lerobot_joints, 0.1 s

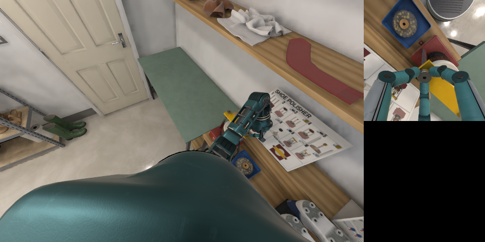R joints 25 38 80 -44 -113 -107, 486 -268 296, 0 0 -100, 46 89 0, 21, tips 0 -18 152, 16 9 152, -16 9 152. Torso joints 830. Camera 96 18 929, 49 14 -86, 27 -96 0
{"j1.pos": 25.1, "j2.pos": 37.7, "j3.pos": 80.3, "j4.pos": -43.9, "j5.pos": -112.5, "j6.pos": -107.4, "grip.pos": 14, "thumb_x.pos": 0.0, "thumb_y.pos": -18.3, "thumb_z.pos": 151.9, "index_x.pos": 16.4, "index_y.pos": 9.5, "index_z.pos": 152.0, "middle_x.pos": -16.0, "middle_y.pos": 9.2, "middle_z.pos": 152.1, "t1.pos": 829.8}

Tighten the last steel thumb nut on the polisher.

{"j1.pos": 25.1, "j2.pos": 37.8, "j3.pos": 80.3, "j4.pos": -43.9, "j5.pos": -112.6, "j6.pos": -107.3, "grip.pos": 4, "thumb_x.pos": 0.0, "thumb_y.pos": -8.3, "thumb_z.pos": 146.9, "index_x.pos": 3.4, "index_y.pos": 2.5, "index_z.pos": 145.0, "middle_x.pos": -3.0, "middle_y.pos": 1.2, "middle_z.pos": 145.1, "t1.pos": 829.9}
